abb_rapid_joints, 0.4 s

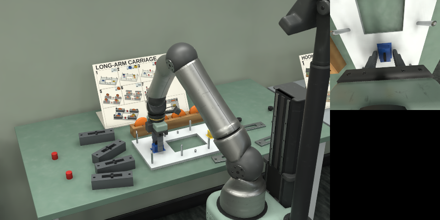R joints 55 33 -29 110 23 43 -97, 144 -470 34, 1 0 -100, 0 100 0, 44. Torso joints 466. Base. Camera 704 950 959, -35 -82 -45, -92 40 -3
MoveAbsJ [54.9,32.6,-28.7,110.4,23.0,42.7,-97.2], vmax, fine, tool0;
g_MoveTo 44.2;
Set_torso [466.0];
Set_base [0.0,0.0,0.0];

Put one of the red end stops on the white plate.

MoveAbsJ [49.8,28.6,-30.5,107.3,19.3,49.1,-90.3], vmax, fine, tool0;
Set_base [0.1,0.0,0.0];
